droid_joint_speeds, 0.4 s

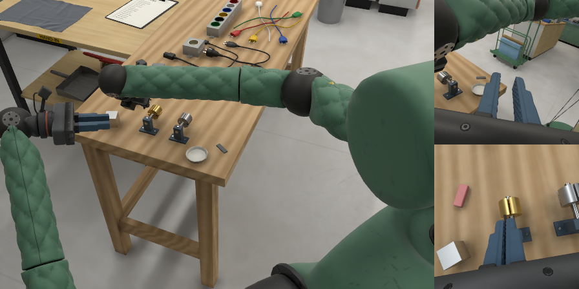R joints 77 -1 -86 58 -139 94 103, 986 124 112, 42 -41 -81, -70 -72 0, 2. L joints 33 25 -3 89 113 -100 119, 788 268 245, -17 -98 -14, -99 17 0, 18. Torso joints 698. Camera -65 320 951, 66 -28 -70, -39 -92 0

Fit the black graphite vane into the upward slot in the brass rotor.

[-0.02, 0.03, -0.01, -0.11, -0.01, -0.10, -0.06, 1.00, 0.00, 0.00, 0.00, 0.00, 0.00, 0.00, 0.00, 0.84, 0.000]
